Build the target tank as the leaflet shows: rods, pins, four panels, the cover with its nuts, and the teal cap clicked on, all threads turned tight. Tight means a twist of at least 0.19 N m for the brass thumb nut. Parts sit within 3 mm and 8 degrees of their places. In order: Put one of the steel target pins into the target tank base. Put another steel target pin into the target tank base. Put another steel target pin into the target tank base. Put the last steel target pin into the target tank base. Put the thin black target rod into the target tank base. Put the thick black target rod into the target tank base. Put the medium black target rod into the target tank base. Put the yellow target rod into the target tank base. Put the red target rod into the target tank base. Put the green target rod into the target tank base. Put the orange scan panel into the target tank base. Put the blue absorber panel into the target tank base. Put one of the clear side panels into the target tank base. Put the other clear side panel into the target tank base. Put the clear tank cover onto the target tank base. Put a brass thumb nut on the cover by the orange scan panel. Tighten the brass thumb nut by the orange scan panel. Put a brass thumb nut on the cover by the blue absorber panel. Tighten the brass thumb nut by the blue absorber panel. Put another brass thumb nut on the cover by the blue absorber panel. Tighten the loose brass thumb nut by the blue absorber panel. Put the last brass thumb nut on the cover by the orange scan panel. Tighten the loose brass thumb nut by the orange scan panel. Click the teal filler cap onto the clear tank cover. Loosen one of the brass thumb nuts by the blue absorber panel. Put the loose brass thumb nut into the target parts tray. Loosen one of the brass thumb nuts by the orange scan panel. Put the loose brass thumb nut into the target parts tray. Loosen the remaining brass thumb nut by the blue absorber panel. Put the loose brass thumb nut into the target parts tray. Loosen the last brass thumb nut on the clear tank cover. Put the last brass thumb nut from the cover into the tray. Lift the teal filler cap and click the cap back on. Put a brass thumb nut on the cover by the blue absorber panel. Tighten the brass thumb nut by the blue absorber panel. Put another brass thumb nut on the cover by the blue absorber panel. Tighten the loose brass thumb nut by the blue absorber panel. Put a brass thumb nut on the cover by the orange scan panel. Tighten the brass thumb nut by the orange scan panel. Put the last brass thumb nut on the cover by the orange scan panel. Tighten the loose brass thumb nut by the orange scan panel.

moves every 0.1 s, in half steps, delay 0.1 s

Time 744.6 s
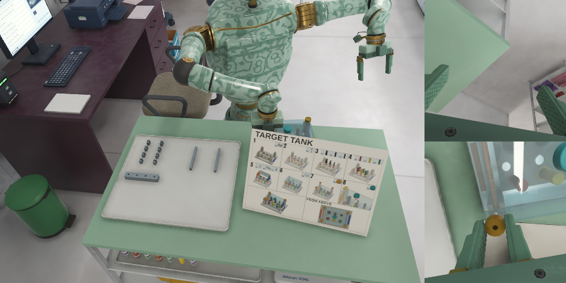C547 R532738468499600499600501501023e464666487 L644710520510592463596500528110e664675607

hold
hold
hold
R500502500
R500504500
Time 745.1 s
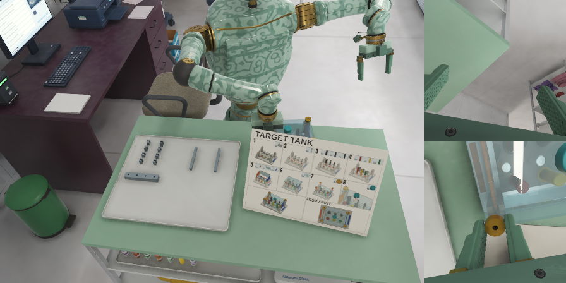C547 R532739468499600499600501501023e464666487 L644710520510592463596500528110e664675607

R500504500
R500502500498506499500
R500502500498532499500
R499502502500562500500
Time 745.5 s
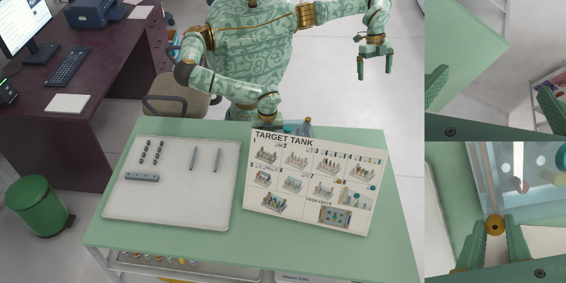C547 R532740468499600498600501499023e465667487 L643709520510592462596500528110e664675607

R499502502500576500500
R499502502501576498500
R499502502501570498500
R499502502500558500500
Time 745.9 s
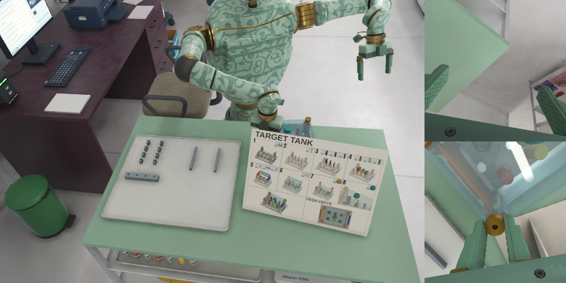C547 R532740468498600498587501451022e466662488 L644710520510592462596500528110e664675607

R500502500500532500500
R500502500500512500500
hold
hold
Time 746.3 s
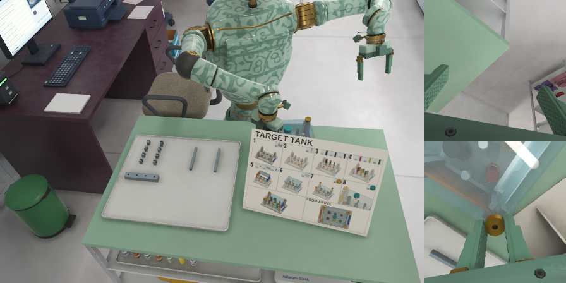C547 R532740468498600498570500429022e468660488 L643710520510592463596500528110e664675607

R500502500500500500513
hold
hold
hold
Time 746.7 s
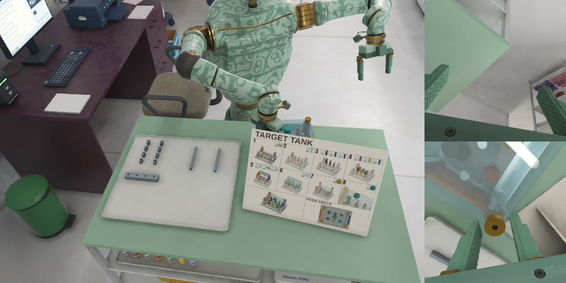C547 R532740467498600498570500429035e468660488 L644710520510592463596500528110e664675607

R499498502500492500500
R501498503500456500500
R501498503500418500500
R500498500500402500500
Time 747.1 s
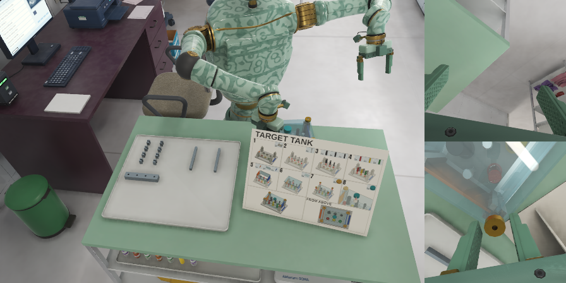C547 R532740468498600498579501439035e467661488 L644710520510592462596500528110e664675607

R500500500500400500500
R499500502500398500500
R499498502500398500500
R499498502500398500500
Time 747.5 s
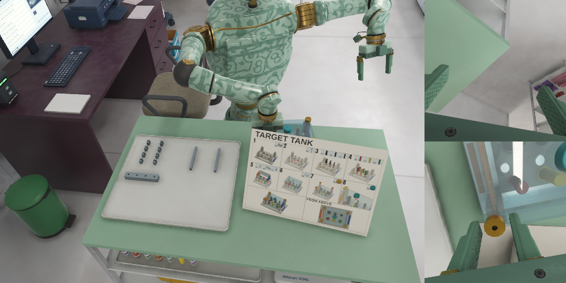C547 R532740468499600499600501509035e464668487 L644710520510592463596500528110e664675607

R500500500500398500500
R500500500500398500500
R500500500500400500500
R499500502500398500500
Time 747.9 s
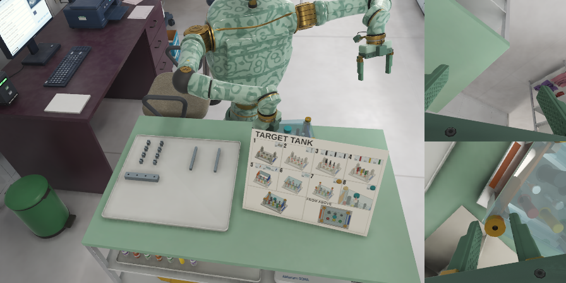C547 R532740468500600500566500575035e463675486 L644710520510592463596500528110e664675607

R499500502500398500500
R499500502498402499500
R499500502498408499500
R499500502500418500500
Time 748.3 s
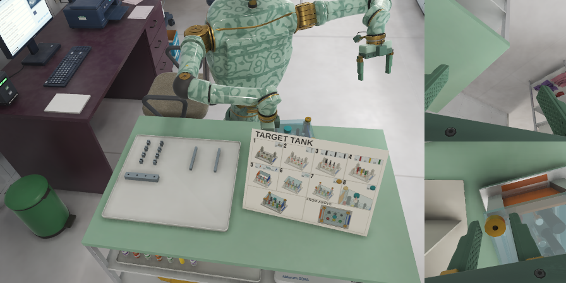C547 R532740468500600501496499600035e462681486 L644710520510592463596500528110e664675607

R500500500500432500500
R499500502500448500500
R499498502500464500500
R499498502500482500500
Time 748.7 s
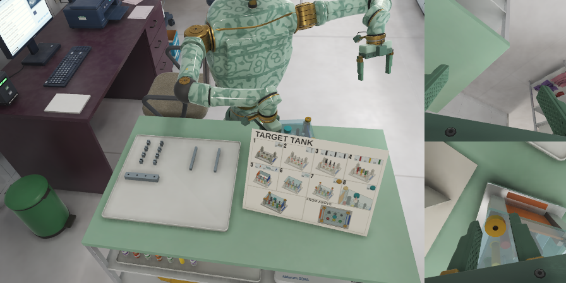C547 R532740468499600502447498585035e462685486 L644710520510592463596500528110e664675607

hold
R500500500
R500500500498500499465
hold
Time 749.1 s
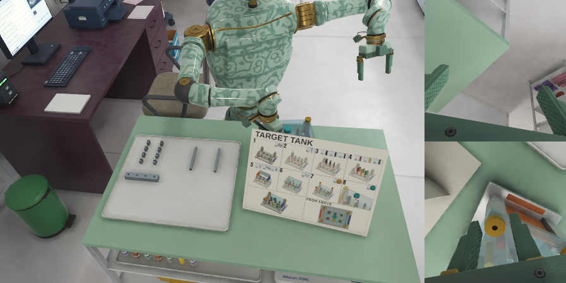C547 R532740468499600502440498580035e462685486 L644710520510592463596500528110e664675607

hold
hold
R499498502500508500500
R498498499500542500500
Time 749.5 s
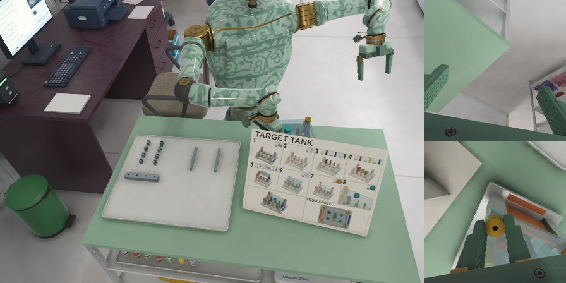C547 R532741468499600501440499580022e462685486 L644710520510592463596500528110e664675607

R498498499500578500500
R498498499500596500500
R498498499502598501500
R498498499502598501500
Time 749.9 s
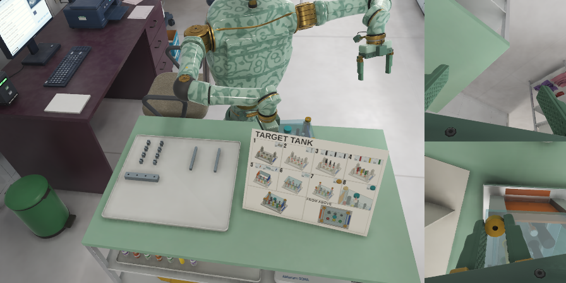C547 R532741468500600501484499599022e462681486 L644710520510592462596500528110e664675607

R498498499500600500500
R498498499500598500500
R498498499502598501500
R498498499502598501500
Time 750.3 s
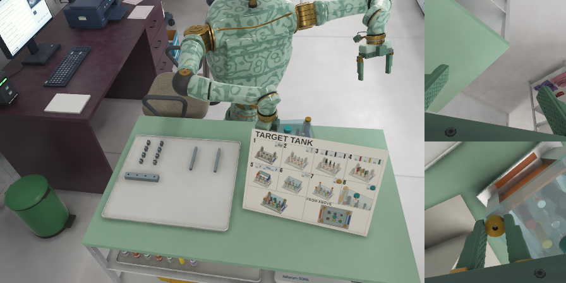C547 R532741468500600499554500584022e462676486 L644710520510592463596500528110e664675607

R498498499500598500500
R498498499500598500500
R499498502500598500500
R499498502500598500500
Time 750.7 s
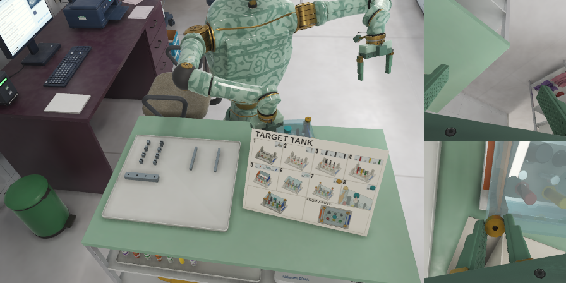C547 R532741468500600499597501525022e464669486 L644710520510592463596500528110e664675607

R499498502500596500500
R500498500500590500500
R500498500500580500500
R500498500500568500500
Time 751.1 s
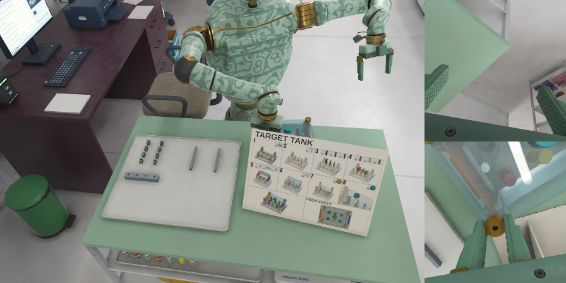C547 R532740468498600498590501456022e466663487 L643710520510592463596500528110e664675607

R500498500500552500500
R500498500500528500500
R500498500500510500500
hold
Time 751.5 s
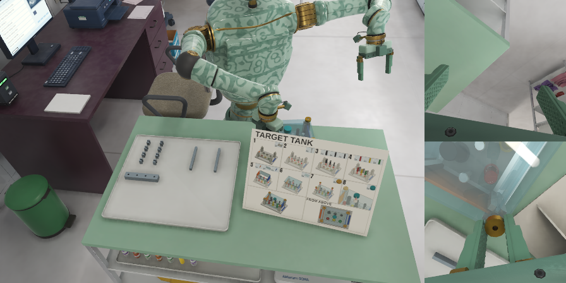C547 R532740468498600498567500425022e468660488 L644710520510592463596500528110e664675607

hold
R500498500500500500514
hold
hold
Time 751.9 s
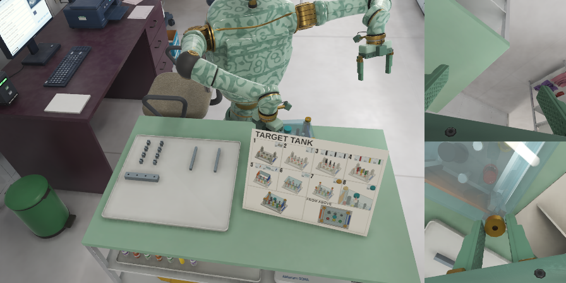C547 R532740468498600498566500425036e468660488 L644710520510592463596500528110e664675607

hold
R499500502500492500500
R499500502500456500500
R499500502500420500500
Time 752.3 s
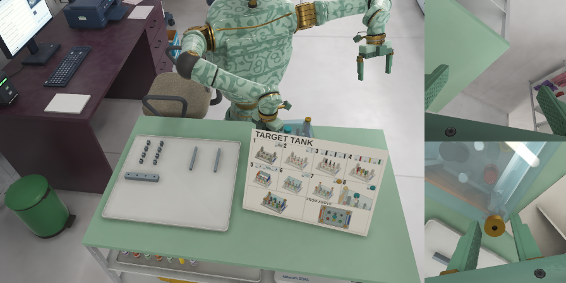C547 R532740468498600498570500429036e468660488 L644710520510592463596500528110e664675607

R500500500500402500500
R500500500500398500500
R499500502500398500500e491524496
R499498502500400500500
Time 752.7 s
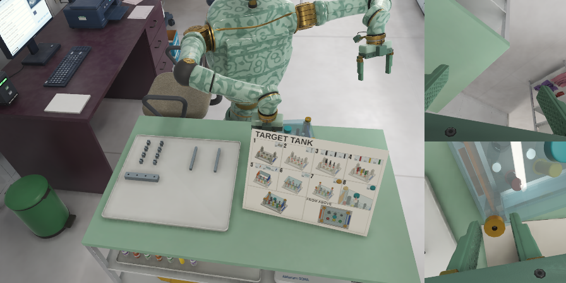C547 R532741468499600499600501493036e465666487 L644710520510592463596500528110e664675607

R499498502500398500500
R500500500500398500500
R500500500500398500500
R500500500500398500500
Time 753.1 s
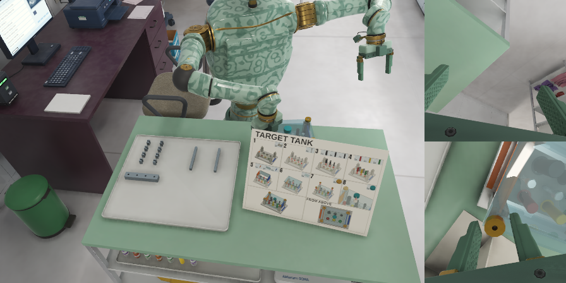C547 R532740468500600500577500564036e463672486 L644710520510592463596500528110e664675607

R499500502498400499500
R499500502498400499500
R499500502500402500500
R500500500500406500500
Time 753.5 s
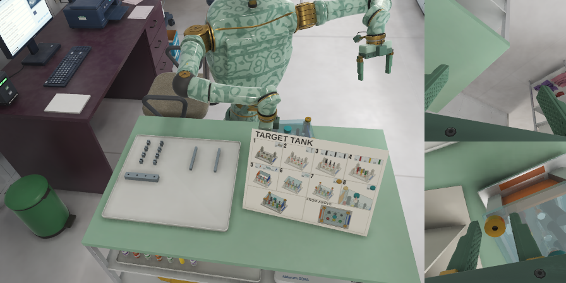C547 R532741468500600500512500599036e462678486 L643710520510592463596500528110e664675607

R500498500500418500500
R499498502500430500500
R499500502500448500500
R499500502500464500500
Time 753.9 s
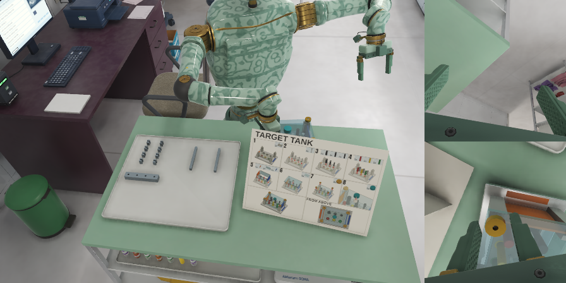C547 R532741468499600502455498589036e462683486 L644710520510592463596500528110e664675607

R499498502498482499500
R499500502
hold
R500500500500500500464
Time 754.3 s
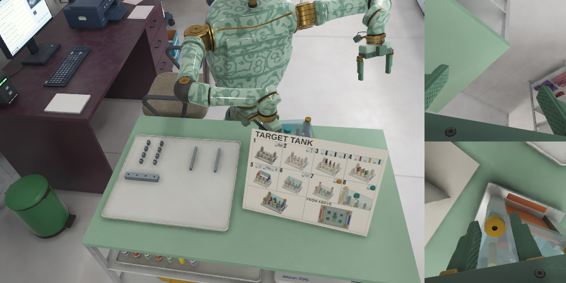C547 R532741468500600501445499583036e462684486 L644710520510592463596500528110e664675607

hold
hold
hold
R499498502500508500500
R500498500500546500500
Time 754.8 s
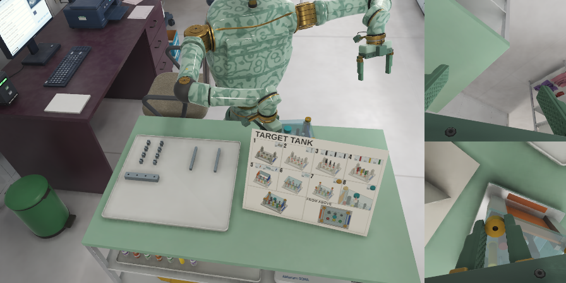C547 R532741468499600501445499583023e462684486 L644710520510592463596500528110e664675607

R498498499500588500500
R498498499500606500500
R498498499502610501500
R500498500502610501500
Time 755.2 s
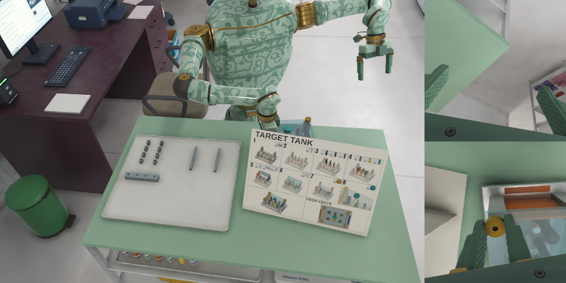C547 R532741468500600500495500600022e462680486 L644710520510592462596500528110e664675607

R500498500500610500500
R500498500500612500500
R500498500500612500500
R500498500500610500500
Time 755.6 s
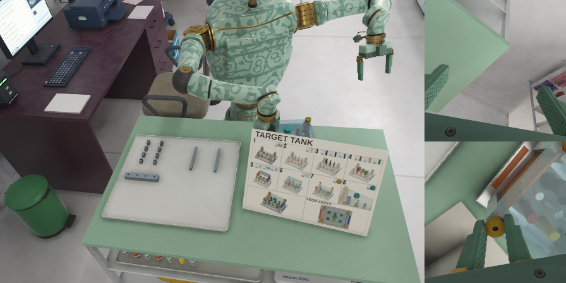C547 R532741468500600499570501571022e463673486 L643710520510592463596500528110e664675607

R500498500500608500500
R498498499500610500500
R498498499500608500500
R498498499500600500500
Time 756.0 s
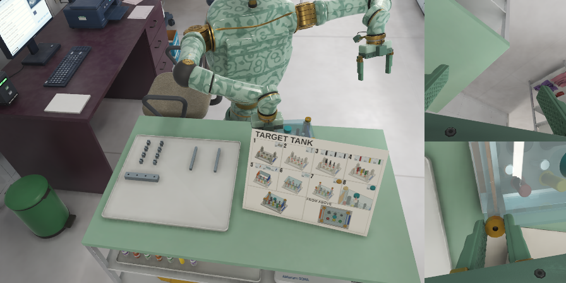C547 R532741468499600498600501496022e465667487 L644710520510592463596500528110e664675607

R498498499500590500500
R498498499500576500500
R498498499500558500500
R498498499500532500500
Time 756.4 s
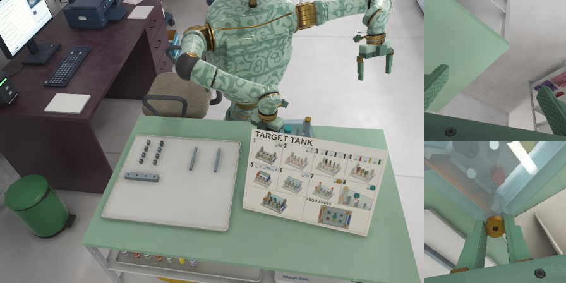C547 R532741468498600498576500435022e467661488 L644710520510592463596500528110e664675607

hold
hold
R498498499500500500513
hold
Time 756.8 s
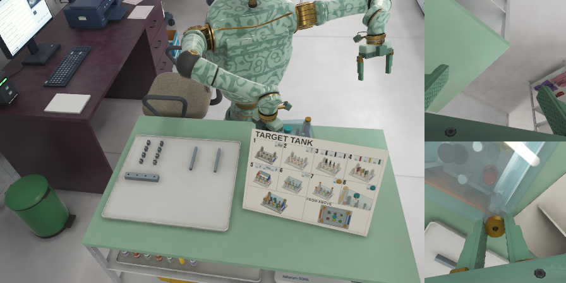C547 R532741468498600498565500424022e468659488 L644710520510592463596500528110e664675607

hold
hold
R501500503500492500500
R499500502500456500500
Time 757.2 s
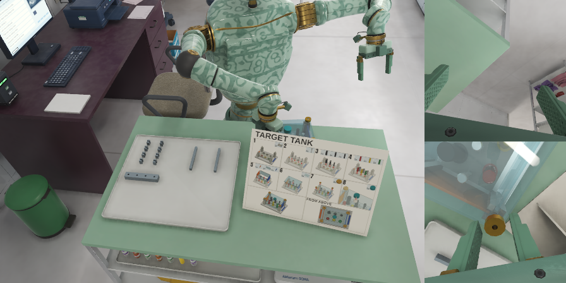C547 R532740468498600498565500424035e468659488 L643710520510592463596500528110e664675607

R500500500500418500500
R500500500500402500500
R500500500500398500500
R501498503500398500500
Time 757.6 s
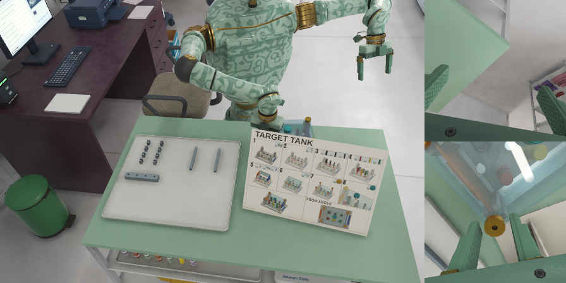C547 R532741468499600498594501465035e466664487 L643710520510592463596500528110e664675607

R500498500500400500500
R499500502500398500500
R499500502500398500500
R499500502498400499500
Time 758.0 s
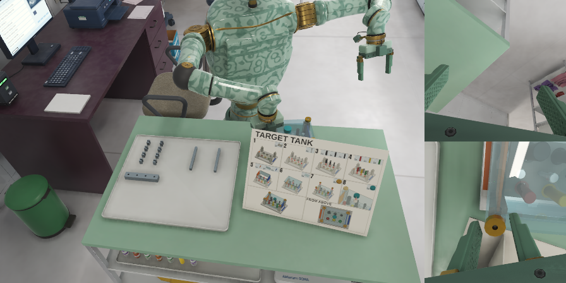C547 R532741468500600499592501540035e463671486 L644710520510592463596500528110e664675607

R500500500498400499500
R500500500500400500500
R499500502500398500500
R499500502500400500500
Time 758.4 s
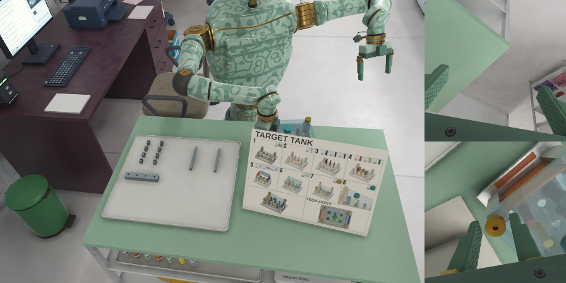C547 R532741468500600500540500592035e462677486 L644710520510592463596500528110e664675607

R499498502500406500500
R499498502500418500500
R502500501500432500500
R502500501500448500500
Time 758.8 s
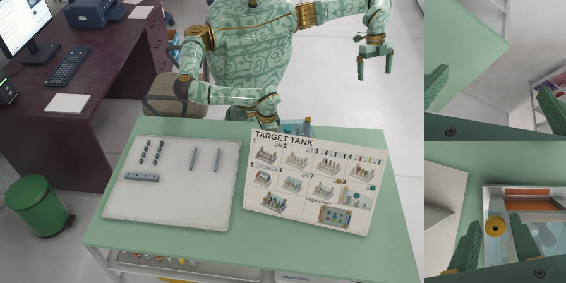C547 R532741468500600502472498596035e462682486 L644710520510592463596500528110e664675607

R499500502498464499500
R499500502498482499500
hold
hold
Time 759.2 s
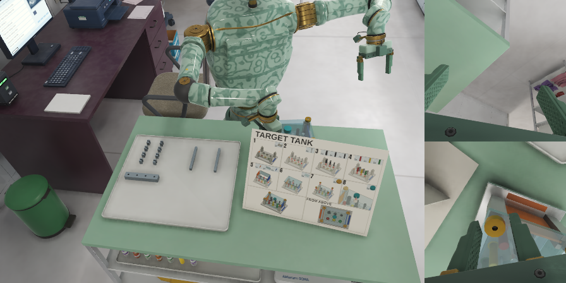C547 R532741468499600502446498584035e462685486 L644710520510592463596500528110e664675607

R500498500500500500465
hold
hold
hold
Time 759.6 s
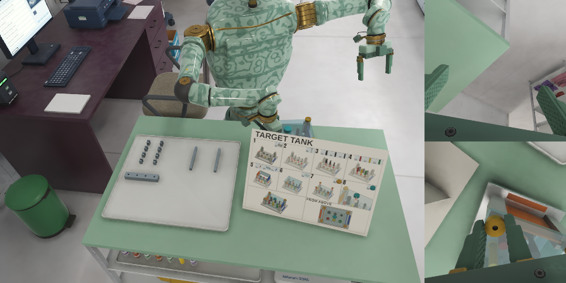C547 R532741468499600502445498584023e462685486 L644710520510592463596500528110e664675607

R499498502500508500500
R498498499500546500500
R498500499500588500500
R498500499500608500500
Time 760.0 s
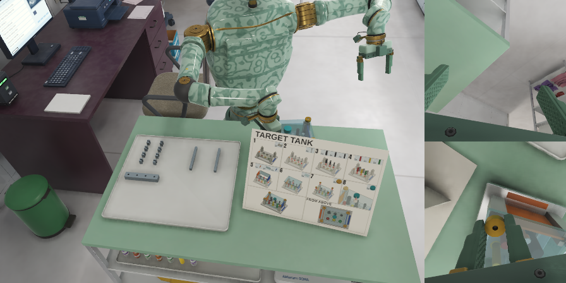C547 R532741468500600501458499591023e462684486 L644710520510592463596500528110e664675607

R498500499502610501500
R498498499502608501500
R498498499500610500500
R498498499500610500500
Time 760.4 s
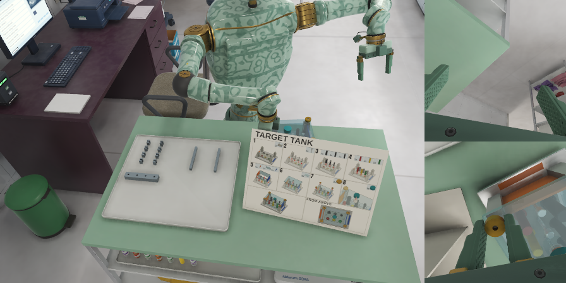C547 R532741468500600500537499593023e462677486 L644710520510592463596500528110e664675607

R498498499502610501500
R497498501502612501500
R497498501499610502500
R499498502499610502500
